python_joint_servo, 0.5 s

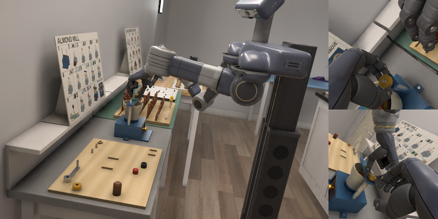R joints 58 48 -28 84 98 -102 -58, 472 -284 215, 22 48 -85, 31 79 53, 20, tips 15 30 124, 21 64 125, 4 64 125, -12 65 122, -28 67 109. L joints -10 98 -95 72 63 -73 71, 512 -172 178, 1 0 -100, -95 30 -1, 19, tips 15 -33 123, 24 -68 125, 6 -66 124, -10 -42 57, -22 -41 51. Torso joints 590. Base. Camera 272 1210 549, 7 -95 -29, -99 -11 13
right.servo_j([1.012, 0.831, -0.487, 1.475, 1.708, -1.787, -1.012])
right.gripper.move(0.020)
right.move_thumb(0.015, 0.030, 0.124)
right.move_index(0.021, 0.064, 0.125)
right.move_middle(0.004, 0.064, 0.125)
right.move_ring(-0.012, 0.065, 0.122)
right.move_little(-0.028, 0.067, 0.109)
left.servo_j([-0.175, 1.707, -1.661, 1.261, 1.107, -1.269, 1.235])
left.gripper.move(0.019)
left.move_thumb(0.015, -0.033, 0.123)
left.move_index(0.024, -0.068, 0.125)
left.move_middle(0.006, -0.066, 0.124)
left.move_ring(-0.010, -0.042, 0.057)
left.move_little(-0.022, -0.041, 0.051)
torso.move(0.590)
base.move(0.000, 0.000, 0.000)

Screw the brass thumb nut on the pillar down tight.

right.servo_j([1.015, 0.831, -0.485, 1.481, 1.711, -1.789, -1.008])
right.move_thumb(0.015, 0.029, 0.124)
right.move_middle(0.004, 0.065, 0.125)
left.servo_j([-0.058, 1.670, -1.595, 1.302, 1.242, -1.072, 0.758])
left.gripper.move(0.003)
left.move_thumb(0.017, -0.056, 0.114)
left.move_index(0.022, -0.050, 0.119)
left.move_middle(0.005, -0.051, 0.118)
left.move_ring(-0.010, -0.044, 0.055)
left.move_little(-0.021, -0.042, 0.051)
torso.move(0.589)
